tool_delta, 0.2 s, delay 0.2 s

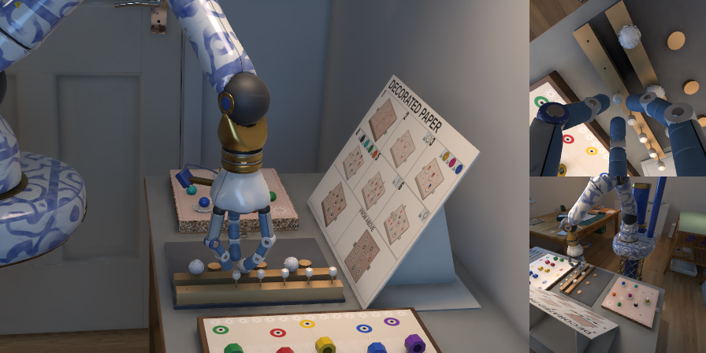R -11 615 1198, 0 100 0, 76 0 65, 21, tips 0 -18 147, 16 9 147, -16 9 147. Base. Camera 1474, 2 37 93, 100 -5 0

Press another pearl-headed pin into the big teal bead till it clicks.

R501500520500500500501t500500500i500500499m500500500 B500500500
